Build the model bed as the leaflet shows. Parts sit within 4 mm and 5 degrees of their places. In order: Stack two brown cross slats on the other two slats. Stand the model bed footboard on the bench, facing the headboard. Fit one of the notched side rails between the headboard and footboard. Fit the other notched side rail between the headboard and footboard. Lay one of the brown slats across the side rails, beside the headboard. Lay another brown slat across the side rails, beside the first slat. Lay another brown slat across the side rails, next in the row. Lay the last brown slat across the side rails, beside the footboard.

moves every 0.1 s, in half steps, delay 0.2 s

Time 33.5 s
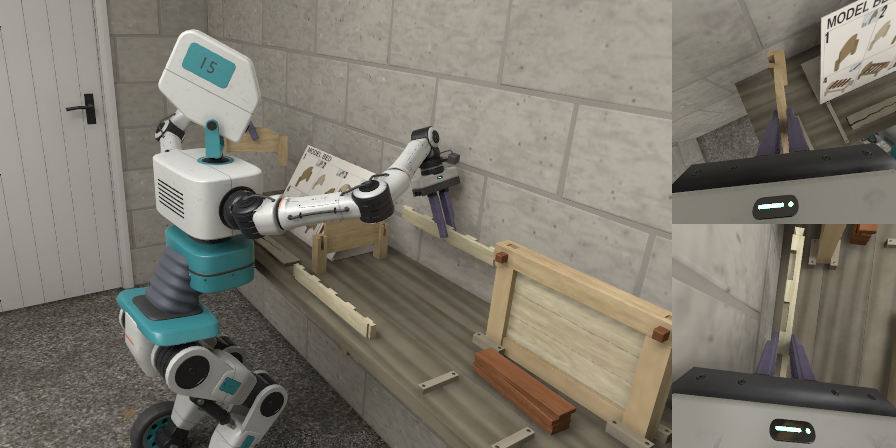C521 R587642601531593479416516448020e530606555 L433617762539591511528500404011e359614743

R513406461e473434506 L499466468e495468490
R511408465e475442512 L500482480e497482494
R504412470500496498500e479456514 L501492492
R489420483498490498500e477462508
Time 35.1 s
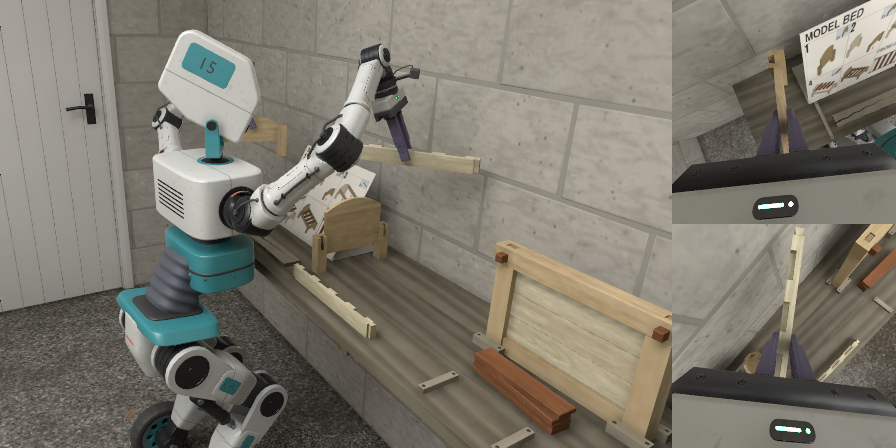C521 R555593607539592500461516409020e509574549 L433607753539591511528500404011e359603740

R418528543502464502500
R418528543500464502500
R418530543500464502500
R427528538502466502500
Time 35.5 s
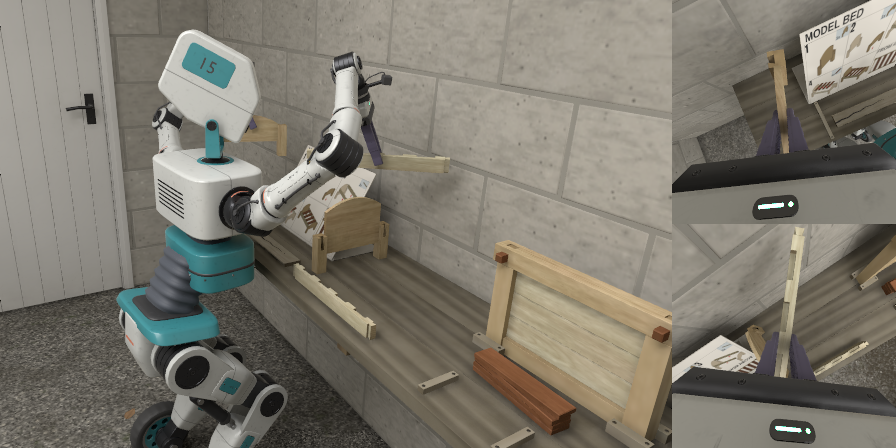C521 R535599617537592511490516402020e509576546 L433607753539591511528500404011e359603740

R439524531502470502500
R456520522500478502500
R475514516500484502500
R487508509
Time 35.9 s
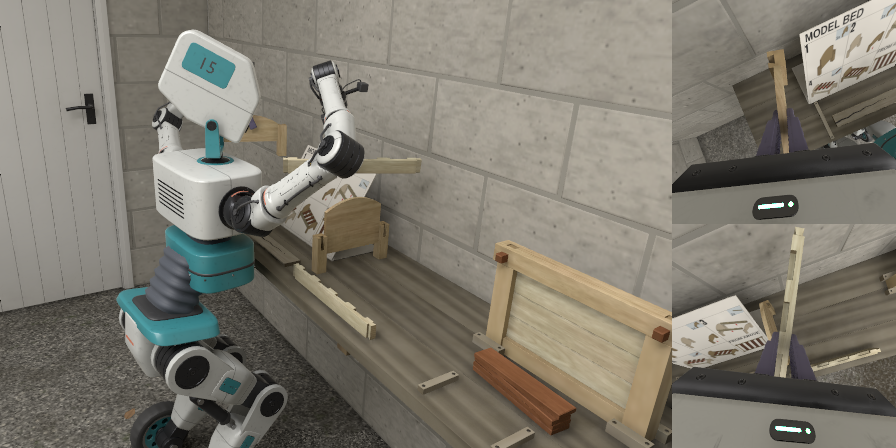C521 R521605624533592519512516402020e509577545 L433607753539591511528500404011e359603740

hold
R500500500500498500500
hold
hold
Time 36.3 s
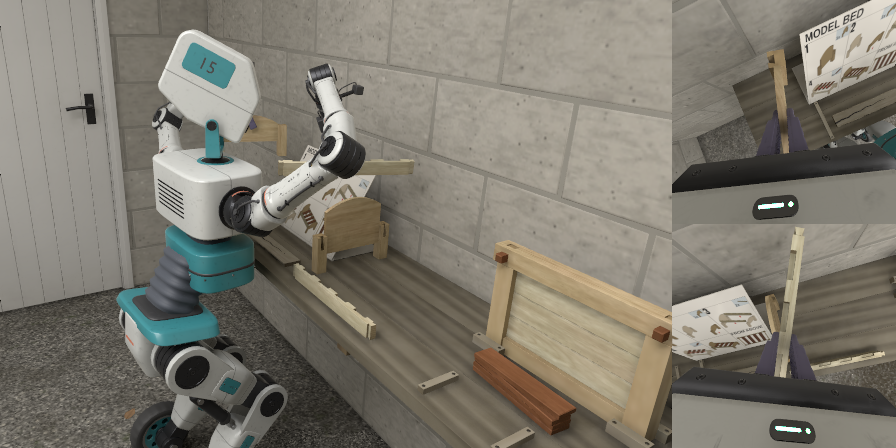C521 R517607626531593521519516403020e510577546 L433607753539591511528500404011e359603740

R500494498 L500496500
R500484500e498484498 L500486500e500484500
R500470500e498468498 L500470500e498470500
R498460500e500460500 L498458498e500458500
